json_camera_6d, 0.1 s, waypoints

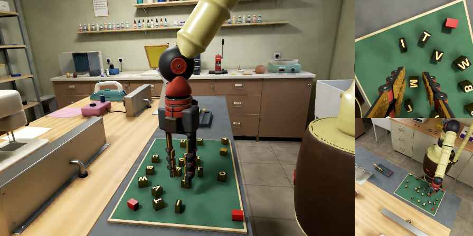R 10 142 604, 4 95 31, -90 -10 42, 36. Base. Camera 400, -4 -95 -32
{"arm": {"position": [0.010, 0.142, 0.604], "rotation": [-0.429, 0.302, -0.851, -0.902, -0.099, 0.420], "gripper": 0.036}, "base": [0.000, 0.000, 0.000]}

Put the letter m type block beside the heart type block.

{"arm": {"position": [0.017, 0.143, 0.616], "rotation": [-0.415, 0.301, -0.859, -0.909, -0.094, 0.406], "gripper": 0.036}, "base": [0.000, 0.000, 0.000]}
